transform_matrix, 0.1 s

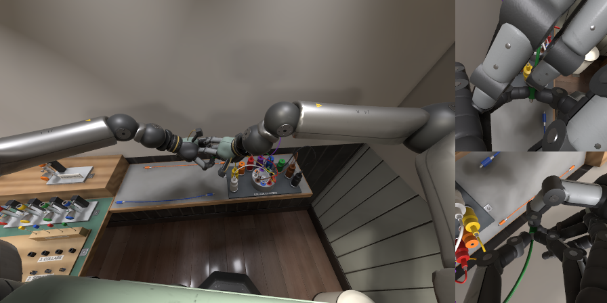R 524 76 1079, 41 51 -75, 6 81 58, 2, tips 0 -9 145, 23 77 145, 0 11 147, -23 61 150. L 529 94 1056, 21 -75 -62, -97 -23 -6, 4, tips 0 13 129, 23 -91 138, 0 -9 130, -23 -89 140. Base. Camera 136 8 1513, 69 6 -72, 8 -100 0
right matrix: -0.908 0.062 0.415 0.524 0.289 0.809 0.512 0.076 -0.304 0.584 -0.753 1.079; gripper: 0.002; thumb: 0.000 -0.009 0.145; index: 0.023 0.077 0.145; middle: 0.000 0.011 0.147; ring: -0.023 0.061 0.150
left matrix: 0.098 -0.972 0.214 0.529 -0.620 -0.228 -0.751 0.094 0.779 -0.059 -0.625 1.056; gripper: 0.004; thumb: 0.000 0.013 0.129; index: 0.023 -0.091 0.138; middle: 0.000 -0.009 0.130; ring: -0.023 -0.089 0.140
base: 0.000 0.000 0.000

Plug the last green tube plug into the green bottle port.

right matrix: -0.908 0.059 0.415 0.524 0.288 0.807 0.516 0.079 -0.304 0.588 -0.750 1.080; gripper: 0.000; thumb: 0.000 0.008 0.136; index: 0.023 0.086 0.141; middle: 0.000 -0.018 0.131; ring: -0.023 0.086 0.141
left matrix: 0.095 -0.973 0.209 0.528 -0.622 -0.222 -0.751 0.092 0.777 -0.059 -0.626 1.055; gripper: 0.000; thumb: 0.000 -0.003 0.117; index: 0.023 -0.089 0.140; middle: 0.000 0.018 0.109
